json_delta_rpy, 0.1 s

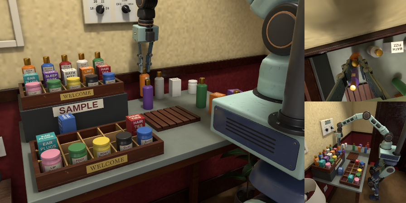R 688 34 960, 15 0 -99, 1 -100 0, 21. Base. Camera -311 536 1192, 83 -45 -33, -48 -88 -2

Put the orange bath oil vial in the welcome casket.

{"arm": {"position": {"x": -0.7, "y": 0.8, "z": 26.6}, "rotation": {"roll": 0.0, "pitch": 0.0, "yaw": -0.2}, "grip": 0.12}}
